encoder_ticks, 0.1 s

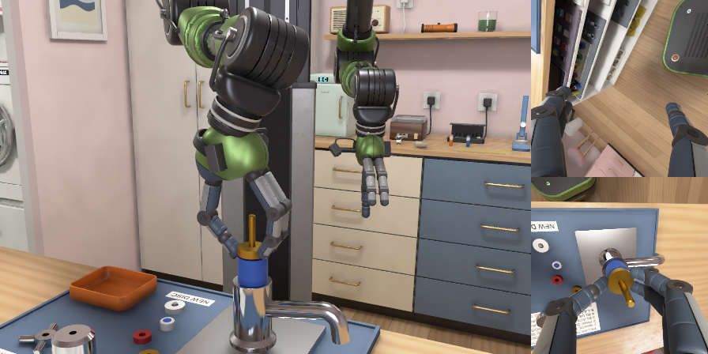R joints -22 47 39 -21 -105 -49, 663 1 149, 6 20 -98, 35 92 21, 27, tips 0 -22 145, 12 22 146, -12 22 146. L joints 0 -39 129 0 -104 0, 254 220 84, 44 0 -90, -90 0 -44, 126, tips 0 75 145, 12 -74 147, -12 -74 147. Torso joints 779. Base. Camera 1268 42 375, -97 -3 -22, -3 100 0
1794,2584,2492,1814,849,1486,27,0,-22,145,12,22,146,-12,22,146,2044,1608,3510,2050,868,2052,126,0,75,145,12,-74,147,-12,-74,147,779,0,0,2048

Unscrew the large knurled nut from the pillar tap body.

1785,2543,2569,1725,997,1096,12,0,-9,140,12,12,143,-12,13,144,2046,1608,3510,2050,868,2050,126,0,75,145,12,-74,147,-12,-74,147,779,0,0,2048
